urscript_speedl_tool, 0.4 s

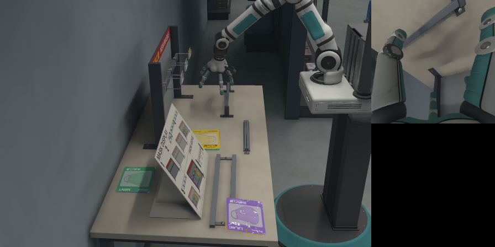R 113 900 2092, -14 96 25, -99 -15 5, 158, tips 0 -90 147, 112 -36 129, 53 73 147, -53 73 147, -112 -36 130. Base. Camera 1057, -2 48 88, 100 5 0

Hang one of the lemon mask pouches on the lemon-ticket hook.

speedl(in_tool([0.203, 0.034, -0.049, 0.07, 0.12, -0.02]), a=5)
rq_move(0)
set_thumb([0.000, 0.000, 0.000])
set_index([0.000, 0.000, 0.000])
set_middle([0.000, 0.000, 0.000])
set_ring([0.000, 0.000, 0.000])
set_little([0.000, 0.000, 0.000])
set_base([0.000, 0.000, 0.000])
